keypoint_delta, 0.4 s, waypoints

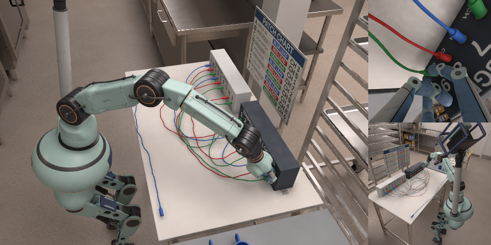R 311 981 749, 43 90 8, 88 -44 18, 17, tips 0 28 101, 11 -1 142, -11 0 141. Base. Camera 1037, 0 68 73, 100 0 0

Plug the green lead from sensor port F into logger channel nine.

R499500500496503499504498501t500500499i505504499m495504499 B500500500
